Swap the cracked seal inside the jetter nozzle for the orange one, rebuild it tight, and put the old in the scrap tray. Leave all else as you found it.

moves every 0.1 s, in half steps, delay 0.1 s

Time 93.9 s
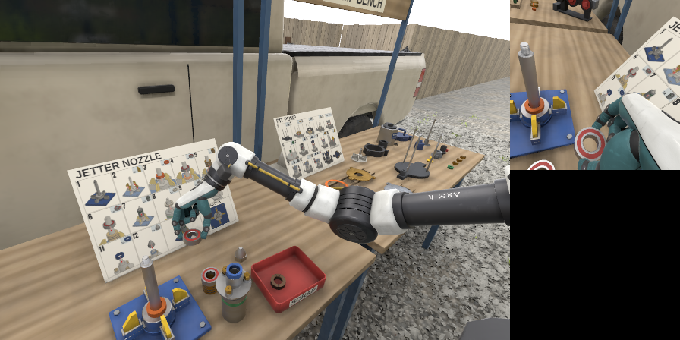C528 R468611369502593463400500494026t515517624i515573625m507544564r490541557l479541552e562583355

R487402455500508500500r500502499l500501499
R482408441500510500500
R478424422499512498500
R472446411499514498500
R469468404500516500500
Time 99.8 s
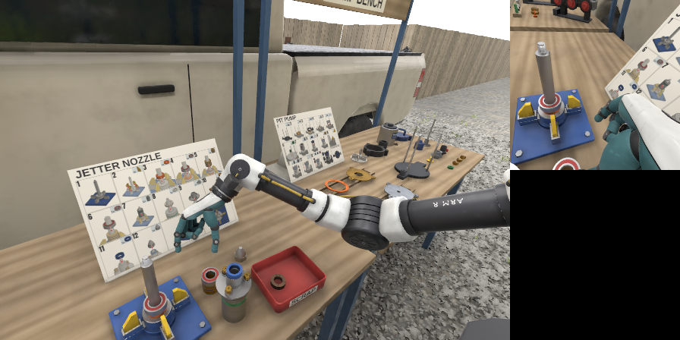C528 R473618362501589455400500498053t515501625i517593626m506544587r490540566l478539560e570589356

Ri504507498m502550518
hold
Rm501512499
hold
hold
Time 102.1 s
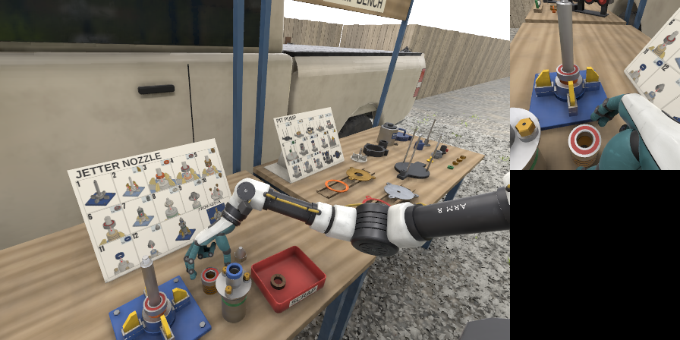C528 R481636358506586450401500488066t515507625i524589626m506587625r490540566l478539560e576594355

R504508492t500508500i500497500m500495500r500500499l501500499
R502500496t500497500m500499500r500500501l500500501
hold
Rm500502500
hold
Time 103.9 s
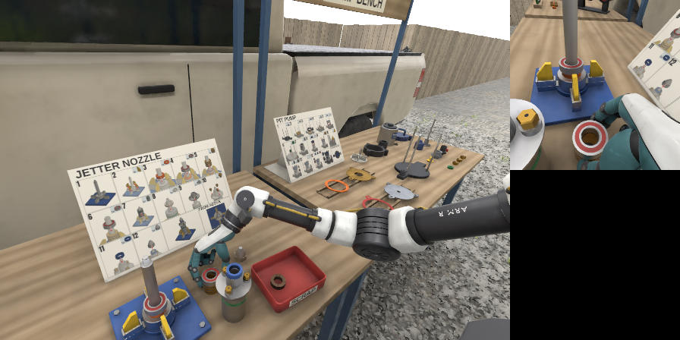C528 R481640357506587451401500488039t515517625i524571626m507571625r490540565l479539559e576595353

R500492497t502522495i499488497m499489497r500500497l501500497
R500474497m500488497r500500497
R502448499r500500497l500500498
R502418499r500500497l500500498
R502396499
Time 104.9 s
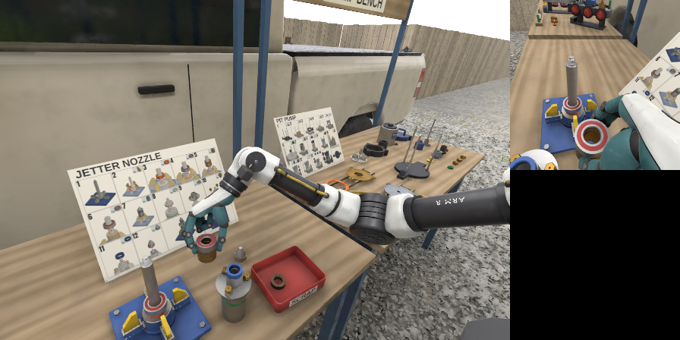C528 R480607355505587451401500489037t515520624i524571625m506571625r491541557l479540552e575589360

R467388465500506500500
R451406449499508498500
R437426437500512500500
R428458429500514500500t503522495r500502499l500501500
R428486429500514500500
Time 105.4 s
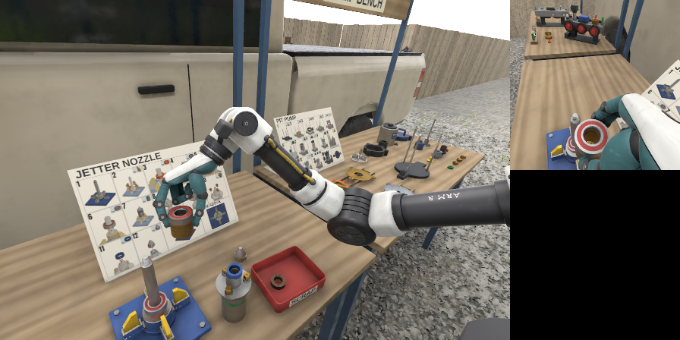C528 R469583345502587450400500496037t515520624i524571625m506571625r490542556l478541551e558583351

R448514446500510500500
R471526467501506502500
R489520488501504502500
hold
hold
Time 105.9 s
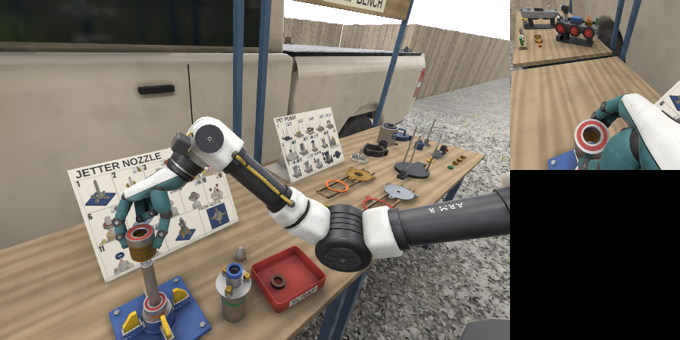C528 R456585333498587450400500504037t515520624i524571625m506571625r490543556l478542551e549582336

hold
hold
R502494496
hold
R502494496
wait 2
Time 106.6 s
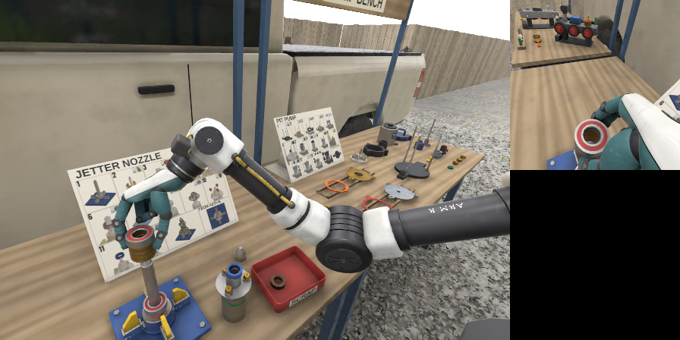C528 R456586333498587450400500505037t515520624i524571625m506571625r490543556l478542551e549583336

hold
R505516496504500499500
R506538495508500497500
R506544495506500498500
R503534498
R504530499
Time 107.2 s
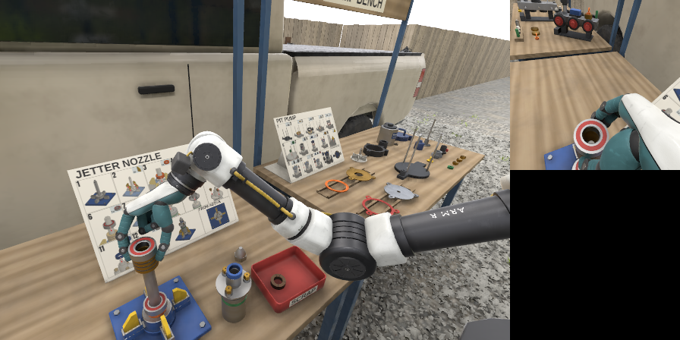C528 R457593333498588453400500505037t515520624i524571625m506571625r490543556l478542551e551585334

R503532498
R503530498t504521495i498488497
R503532498
R503544498
R503556498
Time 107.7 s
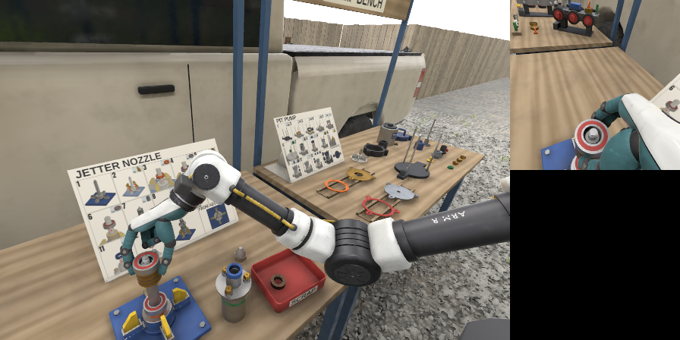C528 R457603333498588453400500505037t515520624i524571625m506571625r490543556l478542551e554589333

R503562498
R505556496
R505540496
R503524498
R503516498
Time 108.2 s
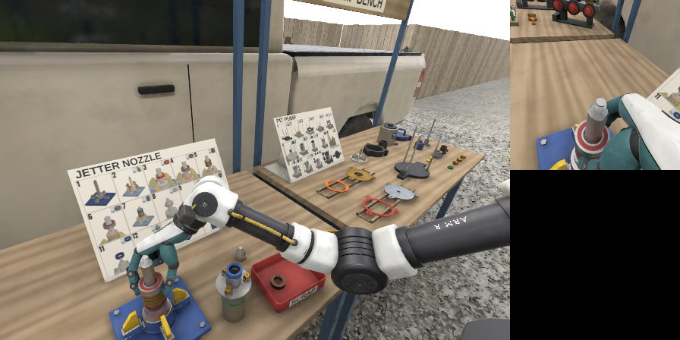C528 R457618333498588453400500505037t516520624i524571625m506571625r490543556l478542551e557593332

R505510496
R505504496
hold
hold
hold
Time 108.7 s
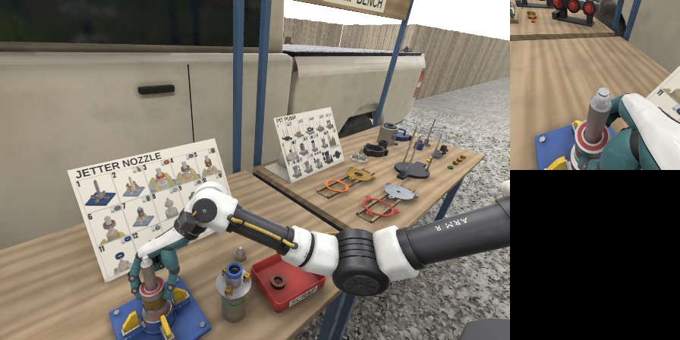C528 R457621333498589454400500505037t516519624i524571625m506571625r490543556l478542551e558593332

R502496496t501511498i499494499m500494498
Rt500499500i500499500m500499500
R505492496t500498500i500502500m500502500
R504490499t501496500i500504500m500504500
R505486521t500490500i500511500m500511500r500499502l500499501
R505478544t500480500i500525499m500525499r500496504l501498505
R505470558t499481500i500522500m500522500r500499505l500499503
R506466560i500514500m500513500r500499503l501499506
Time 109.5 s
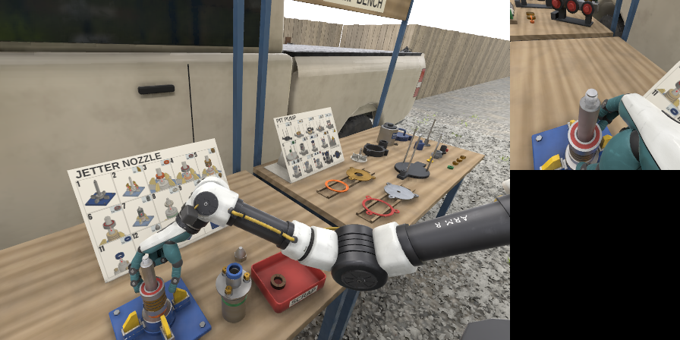C528 R457618337498589453400501505061t515509625i524584626m506584626r490542557l478541553e557592335

R510472552497500500500t500495500i500503500m500503500r500501505l501499504
R518480541493498500500
R542494541484494502500l500500502
R566506546474490502500r500500502l500500501
R575514545468490501500
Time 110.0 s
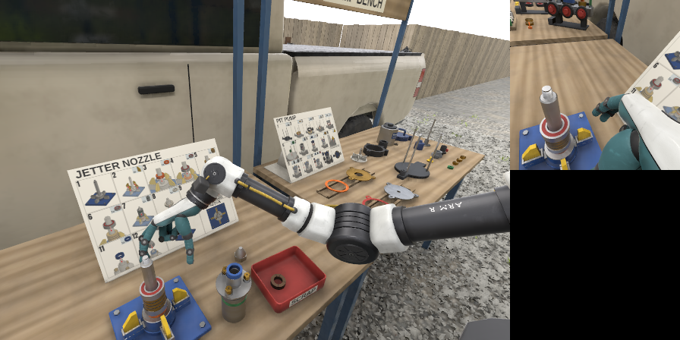C528 R461613350499586448400500503087t515496625i524598625m506597625r490541564l479539559e560587347

R569516534470490500500r500499501
R554514520476492500500r500499501
R538510512483494500500
R540512511482494499500
R549516514479494498500
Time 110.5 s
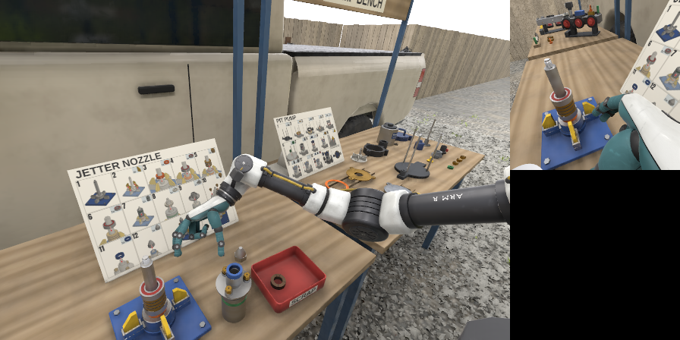C528 R476617358504572430400500495087t515496625i524598625m506597625r490540566l479539559e572587360

R565526515472492498500
R576532509469490498500
R564530493473492497500
R544524478483494497500
R522512476492496499500
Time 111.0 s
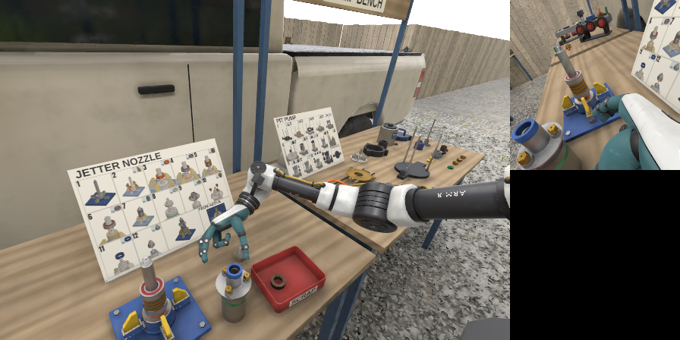C528 R492624361510554416401500488087t515496625i524598625m506597625r490540566l479539559e580586366

hold
hold
hold
R502496499
R502496496t500504500i500495500m500495500
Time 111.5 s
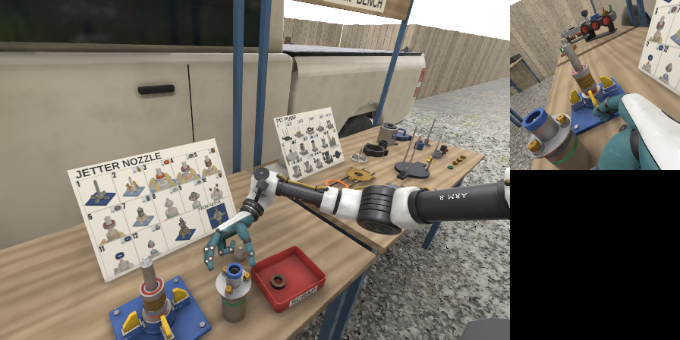C528 R495626358512550414401500486087t515496625i524598625m506597625r490540566l479539559e582588366

R504502485
R506508471t500504500i500495500m500495500
R508510457t500504500i500495500m500495500
R510510446t500504500i500495500m500495500
R510506446t500504500i500495500m500495500
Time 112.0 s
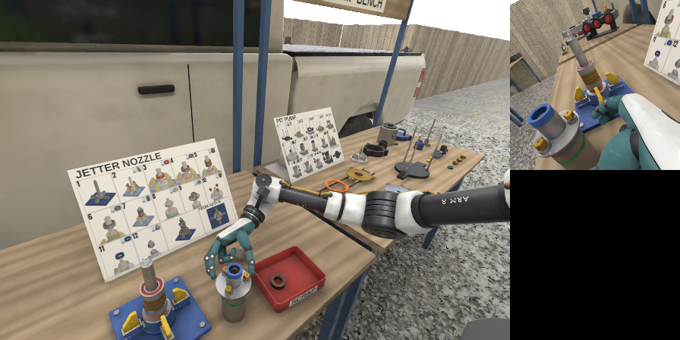C528 R496628351512550414401500486074t515501625i524590625m506591625r490540566l479539559e585590365

R507502453t500504500i500495500m500495500
R506500464t500504500i500495500m500495500
R504498472t500504500i500495500m500495500
R504498485t500504500i500495500m500495500
Rt500504500i500495500m500495500
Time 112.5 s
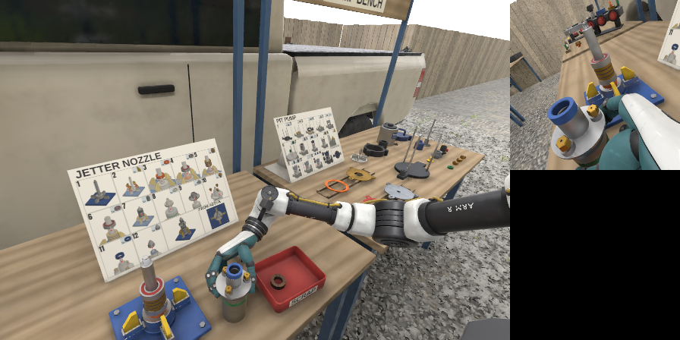C528 R497629342512550414401500486061t515507625i524583625m506583625r490540566l479539559e591595362

Rt500504500i500495500m500495500
Rt500504500i500495500m500498500
Rt500499500i499500500m500499500
R503496498t500515498i499493499m500492498r500500499l500500499
Rt502532494i498485498m500485496r500500497l500500497
Rt503543488i498478495m499479493l501500497
Rr500500497
Rt504543487i498476495m499477493r500500497l501501498
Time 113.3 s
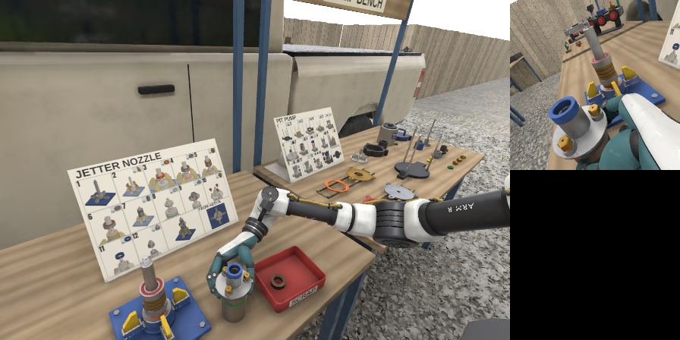C528 R497629342512550414401500486051t515513624i523578625m506579625r490540563l479539557e591595362

Rl501500498
Ri499476495r500500497l500500498
Rm500477493r500500497l500500498
R501498502
Rr500501498l500501498
hold
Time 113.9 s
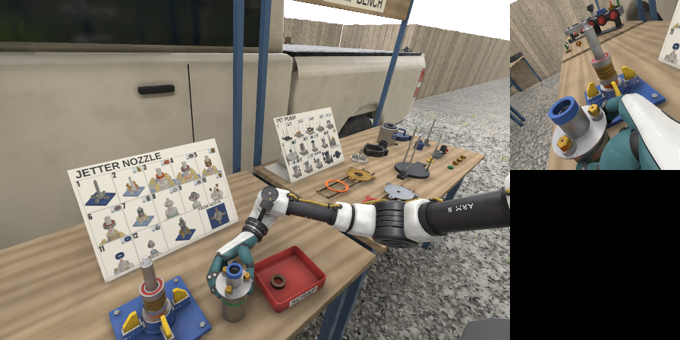C528 R497629342512550414401500486051t516513625i524578625m507578625r490540559l479540553e591595362

hold
R502476499r499501499l500501499
R502452499
R499420498
R499398496t510544487i498479495r500501499
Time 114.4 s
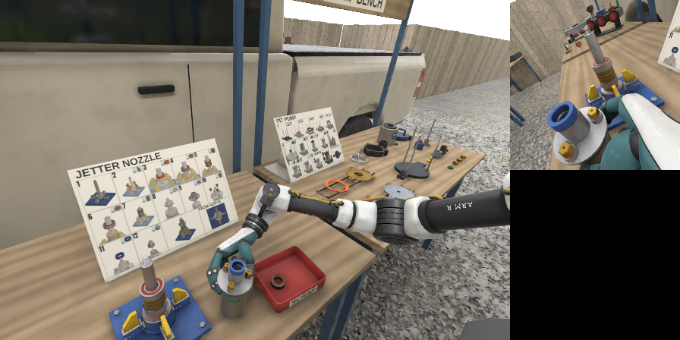C528 R497625342512550414401501486050t510513624i524577625m507579625r490541557l478541552e592594364

R496382498
R493378498498504501500
R485376496500506500500t512544487r500501499
R481384494500506500500
R469386491500510500500
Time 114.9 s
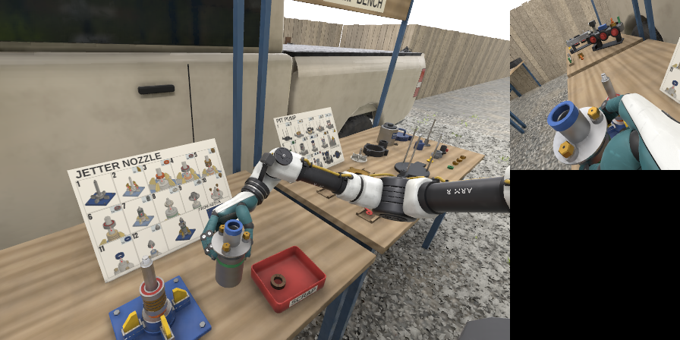C528 R495596342510551414401500489050t512512624i524577625m506578625r490543556l478542551e594584373

R457392489500514500500
R442402485500520500500
R427418484501524502500
R411440480501528502500
R405464478500532500500t509545486i498478495m499478493
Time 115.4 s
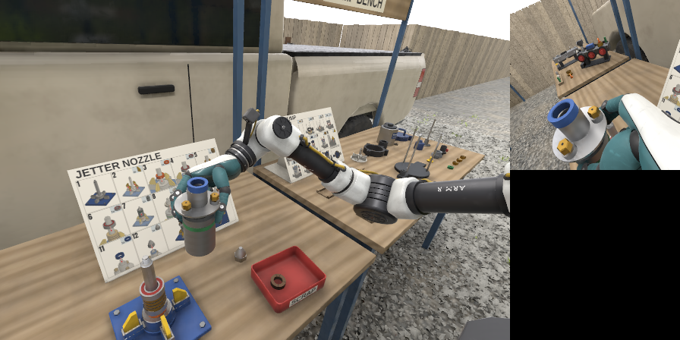C528 R479573339496552414400500505050t514512625i524577625m506578625r490543556l478542551e581583370

R405486475500532500500
R418504478501528502500
R445524486501520502500
R473538493501512502500
R492562499
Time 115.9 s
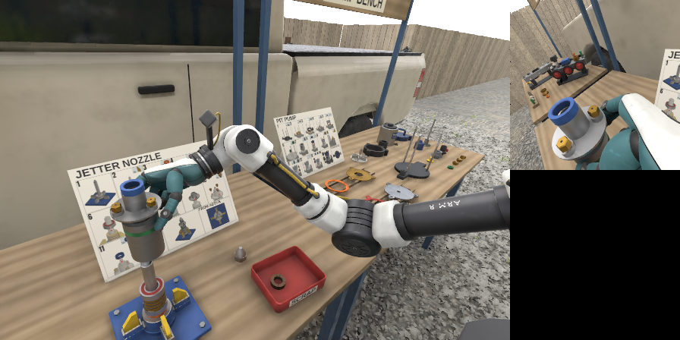C528 R457575334477552418404500528050t516512625i523577626m506577625r490543556l478542551e563588350

R502574499
R503568498
R503550498
R503536498
R503524498
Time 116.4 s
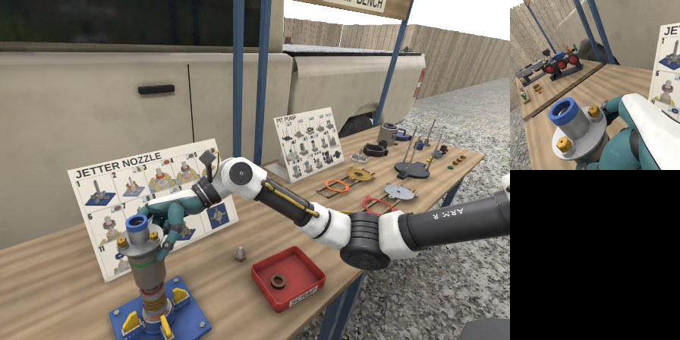C528 R457593334475552418404500529050t515512625i523577626m505577625r490543556l478542551e567594346

R503510498
hold
hold
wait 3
R503488498
hold
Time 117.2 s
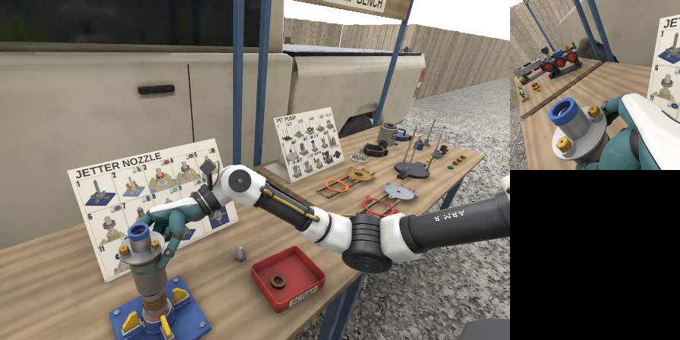C528 R457596334475552418404500529050t516512625i523577626m505577625r490543556l478542551e568595346

Rt506545486m500479493
hold
hold
R503496498497500500500
R502502496496500501500
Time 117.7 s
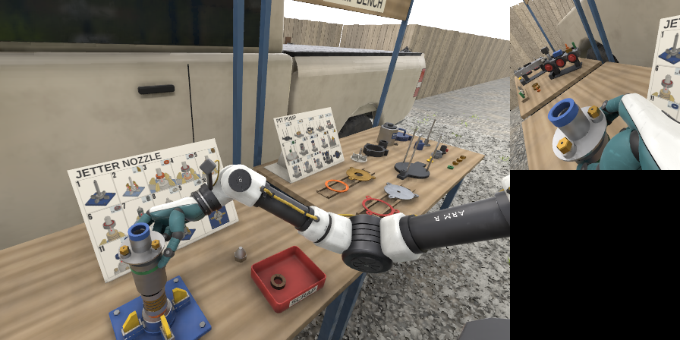C528 R457596334475552418404500529050t514512625i523577626m506577625r490543556l478542551e568595346

R503504498
R503504498498500501500
R504502499
R503504498
R503498498
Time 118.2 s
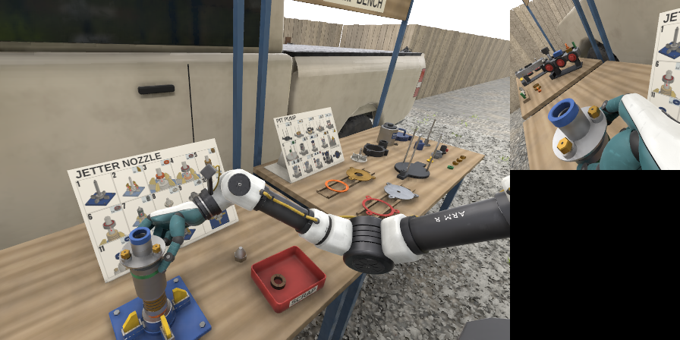C528 R457599334475550417404500529050t514512625i523577626m506578625r490543556l478542551e568596345

hold
hold
R504502499
R504516499
R503536498
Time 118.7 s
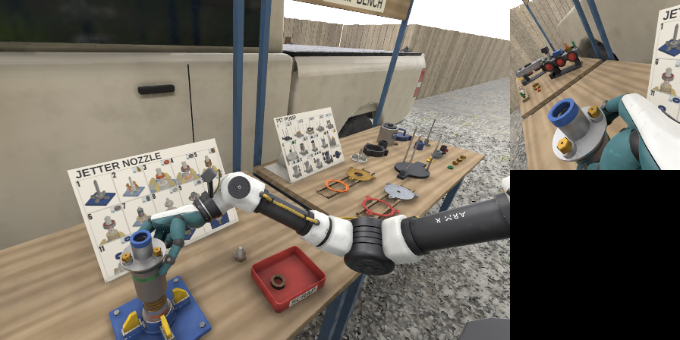C528 R457601334475550417404500529050t515512625i523577626m506578625r490543556l478542551e569596345

R503548498
R503548498
R503542498
R503528498
R503518498
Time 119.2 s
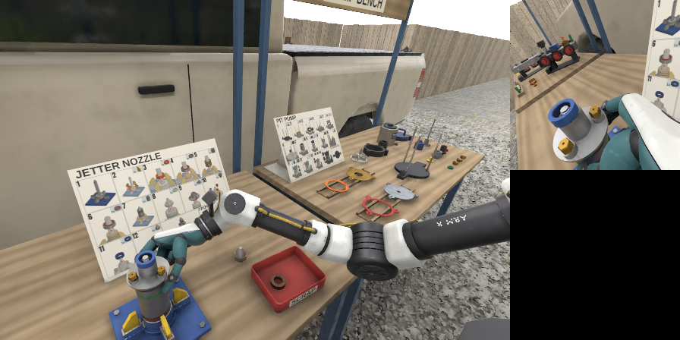C528 R457614334475550417404500529050t514512625i523577626m506578625r490543556l478542551e570598343

R503506498
R503500498
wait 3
R503496498t503524496i500489498m500489497
R503494498t499500500i500500501m500499500
Rt500498500i500502500m500502500
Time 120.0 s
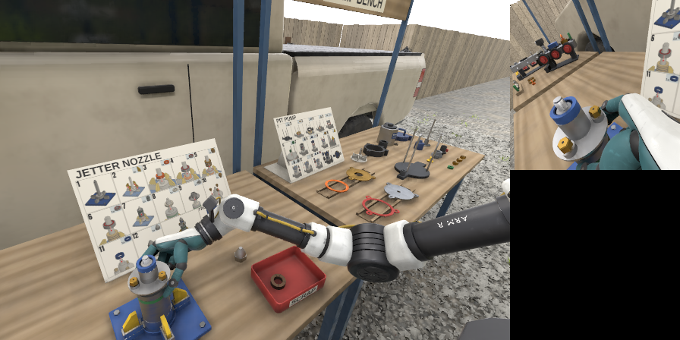C528 R457617334475550417404500529051t515512625i523577626m506578625r490543556l478542551e570598343

R503492500t500496500i500504500m500504500
R511496522t501491499i500510499m500510500r500499502l500499502
R520498547t501483498i500519499m500519499r500497503l500499504
R524496564t500489500i500513500m501513500r500498506l500499503
R524490567t500496500m501506500r500499504l501499505
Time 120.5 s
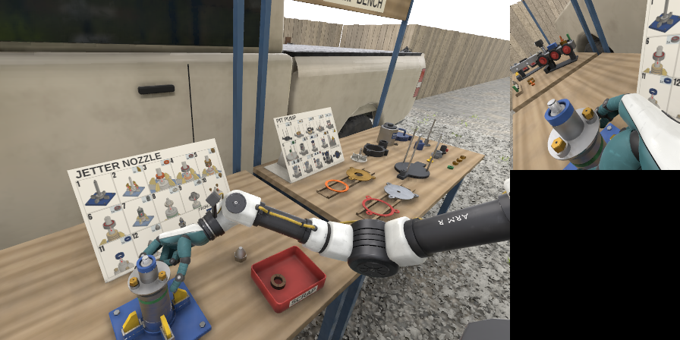C528 R458616338475550417404500529072t515502624i523589626m506589626r490541558l478541553e571597346

R523486555504500499500
R523488542509500499500t500503500i501499500m500499500r500500502l501499504
R533492538518498494500r500500502l500500502
R542496541526496491500r500500502
R549498541535496490500r500500502l500500501
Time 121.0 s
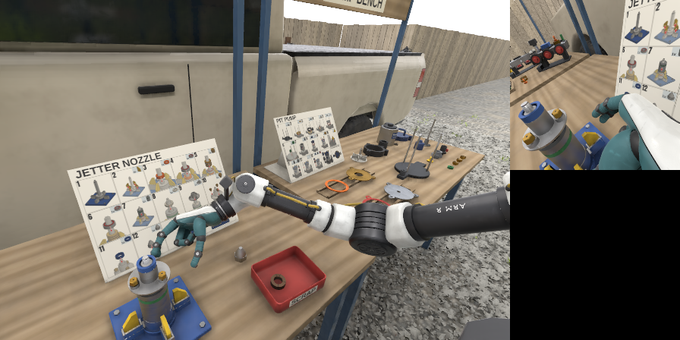C528 R464615353476556420404500528082t515498624i524595626m506595625r490540563l479539559e575593356

R553502538537496490500r500500502
R549502534537494490500r500500502
R547504530536494489500
R539504523531496492500
R533504518525496494500
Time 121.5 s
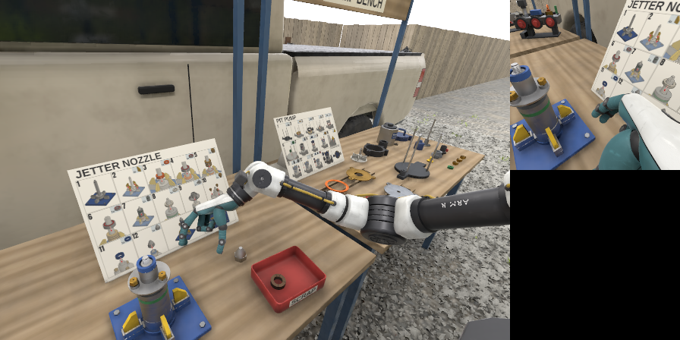C528 R477617364485580442403500524081t515499624i524595626m506595625r490540566l478539560e584592362

R527502513521496495500
R524500512518498494500
R529502516522498494500
R538506522530496493500
R545510524534494492500
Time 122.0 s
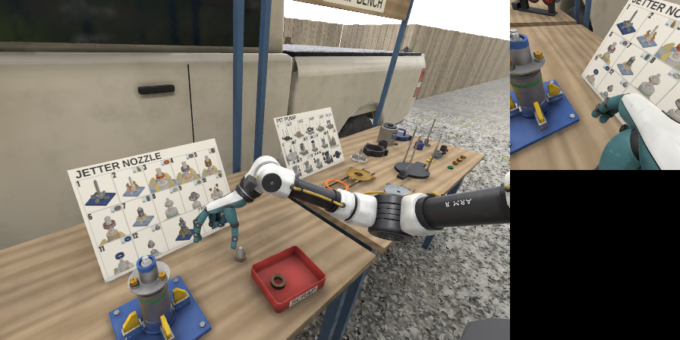C528 R485619370491591459402500522081t515499624i524595626m506595625r490540566l478539560e590592365

R548514525537494493500
R548518525539496492500
R545522524537496493500
R537524520530496493500
R527526513521496495500
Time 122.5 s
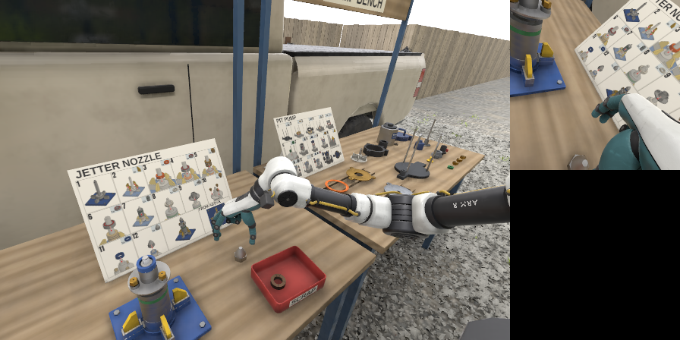C528 R497624378498600491402500518081t515499624i524595626m506595625r490540566l478539560e599593367

R515518507510498497500
R506506501504500499500
hold
hold
hold
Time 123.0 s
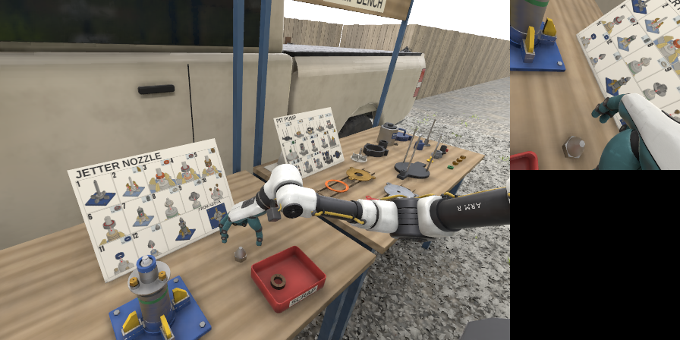C528 R500628381500600501401500516081t515499624i524595626m506595625r490540566l478539560e603594366

hold
R499498498
R498498497
hold
hold
hold
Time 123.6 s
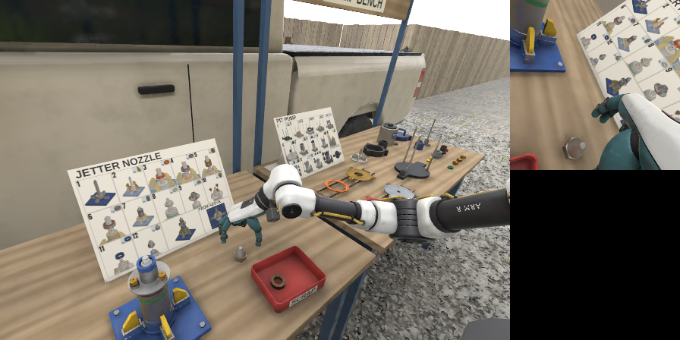C528 R500628381500600500401500516081t515499624i524595626m506595625r490540566l478539560e602595366

R502514499t500513500i500489500m500488500
R500532497
R500548497i500489500
R499550498t501510500i499496500m500496499r500500499l500500499
R502542499t500501500i500498500m500499500r500500501l501500500
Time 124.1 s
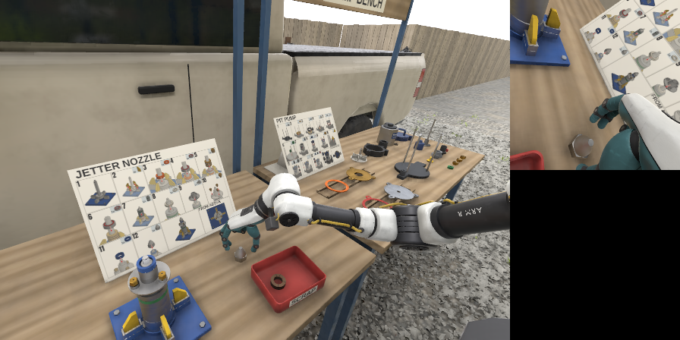C528 R500636381500600500401500516058t515511624i524583626m506583625r490540566l478539560e602597363

R500528497t501512499i499494499m500493499r500500499l501500499
R500514497t500497500i500499500m500500501r500500501l500500501
Ri500501500m500501500
hold
R502496499
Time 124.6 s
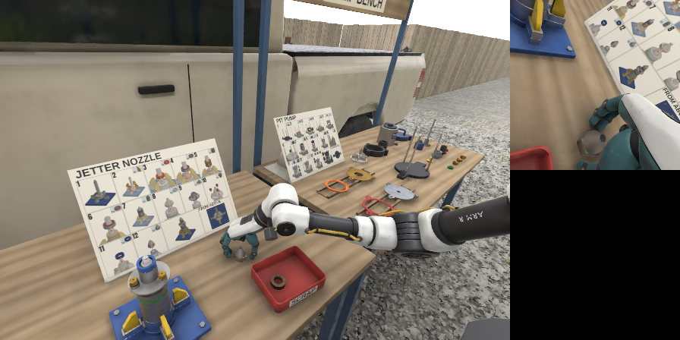C528 R500642381500600500401500516053t515513624i524581625m506582625r490540566l478539560e601600359

hold
hold
hold
R502496499
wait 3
Rt500512500i500488500m500488500
hold
Rt500512500i500488500m500488500
Rt500510500i500487500m500488500
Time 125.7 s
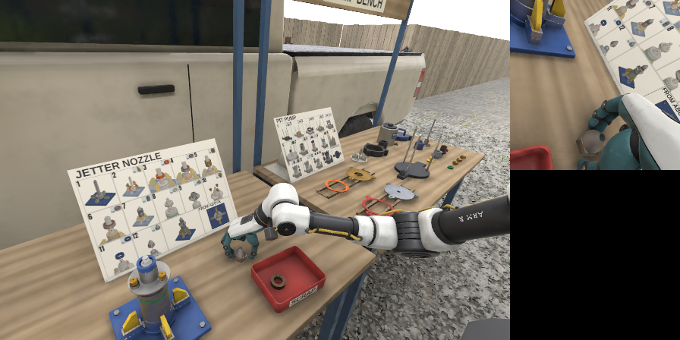C528 R500642381500600500401500516039t515519624i524574626m506574625r490540566l478539560e602600359

Rt500509500i500500499m500488500
Rt500500499i500498499m500497500
Rt501510497i499495498m500498498r500500498l501500498
Rt502520494i498489498m499494496r500500497
Rt501519495i499491498l501500497
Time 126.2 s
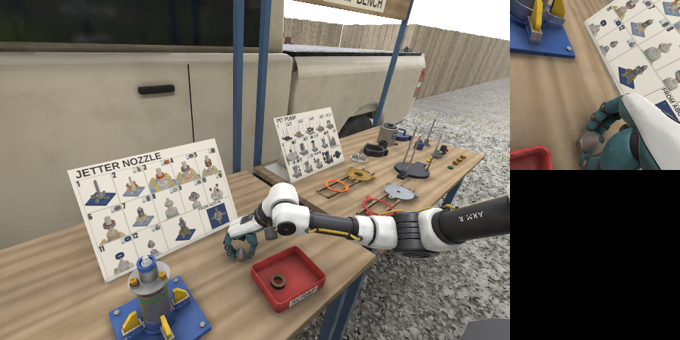C528 R500642381500600500401500516030t515523624i524569625m506567626r490540566l478539560e602600359

Rt501519495i499490498m500492497r500500497l501500497
R500484500m500491497r500500497
R500464500t501519495i498490498r500500497l500500498
R499436498t502521494i498490497m500490496r500500497l500500498
R499412496t502523493i498488496m500489495l500500498
